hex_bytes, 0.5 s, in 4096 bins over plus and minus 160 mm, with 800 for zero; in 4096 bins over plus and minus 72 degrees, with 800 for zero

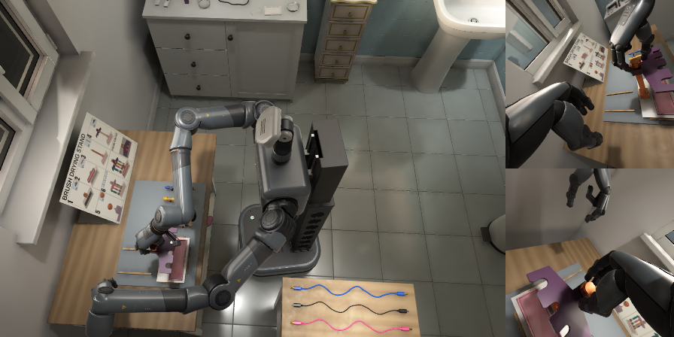R -379 1365 349, 1 100 1, -92 1 -38, 34, tips 16 21 124, 26 72 125, 6 72 125, -13 40 63. L -477 1320 169, 1 100 1, 53 0 -85, 46, tips 17 -15 124, 26 -78 125, 6 -78 125, -13 -40 66. Base. Camera 1597, -1 90 44, 100 1 0

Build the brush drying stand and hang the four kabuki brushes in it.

7ED7FA7F97F97FA24BA4F80080080080080080080080080080180980E80080080080080080084E800800800800800800800800800800800800800800800
